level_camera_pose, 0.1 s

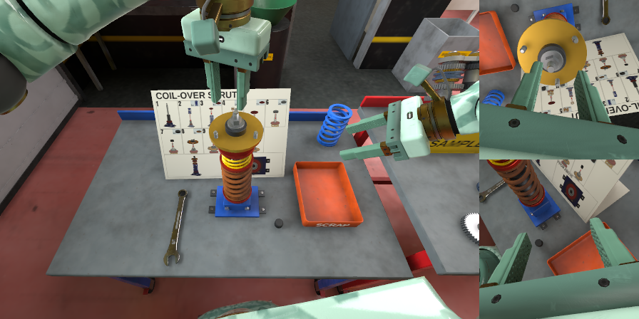R 233 330 298, -64 71 31, 42 -1 91, 70. L -19 228 306, -1 100 0, -91 -1 41, 38. Base. Head -10 53. Camera 644, 0 80 60, 100 0 0
R558583324436571531542499591070 L495557326499600500409499541038 B500500500 E500500

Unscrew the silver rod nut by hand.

L498563328500600500409500542038 E501500
